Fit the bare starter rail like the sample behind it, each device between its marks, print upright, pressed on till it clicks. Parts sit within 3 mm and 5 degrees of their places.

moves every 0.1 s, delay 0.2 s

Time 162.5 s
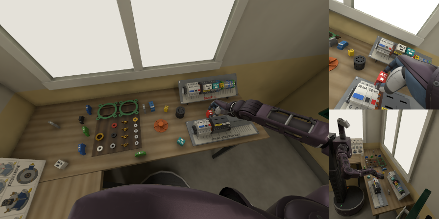C557 R561628330466594498494500600014t513519604i513554605m506538553r492534548l482536543e612565257

R550496499500494500500
R547504499500494500500
R539517499500495499500
R529528500500496499500
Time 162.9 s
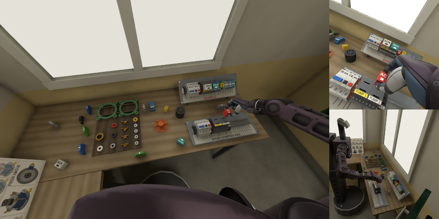C557 R582626330466594495486500599014t513519604i513554605m506538553r491535547l482536543e615560250

R516536500
R506536500e494516511
R500528499e495512509
R499517499
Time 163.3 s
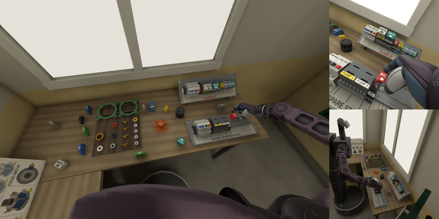C557 R593638330466594493482500598014t513519604i513554605m506538553r491535547l482536543e614565251

R499510499
R499505500
hold
R498500500
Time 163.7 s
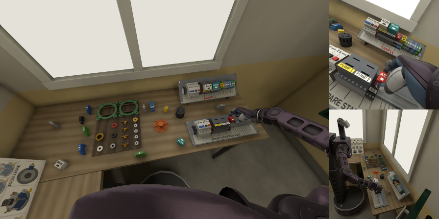C557 R593645330466594493482500598014t513519604i513554605m506538553r491535547l482536543e612569254

hold
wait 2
R497503500
R495507501500501499500
R495506501
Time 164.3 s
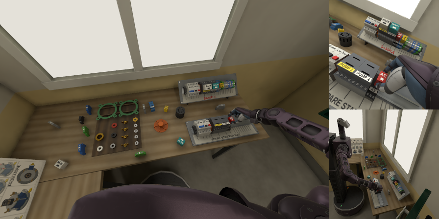C557 R593645330467594494482500598014t513519604i513554605m506538553r491535547l482536543e612569254

R497503500
R499502499500500499500
R500504499
R499505500
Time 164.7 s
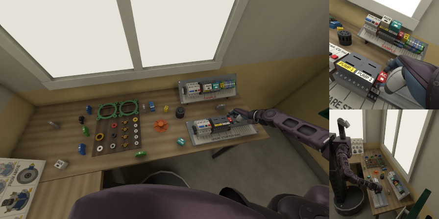C557 R591648330467594494483500598014t513519604i513554605m506538553r491535547l482536543e612570255

R499506500
hold
hold
hold
